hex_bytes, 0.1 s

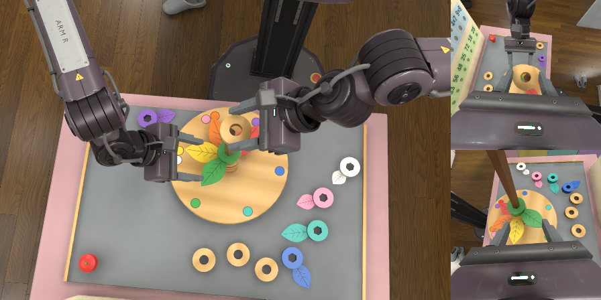R -58 849 186, 68 74 1, 2 0 -100, 68. L 22 680 205, -68 74 2, 3 0 100, 54. Base. Camera 1044, 0 97 24, 100 0 0

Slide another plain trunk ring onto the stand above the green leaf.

80080080080080080061681081481D800800800979800800800
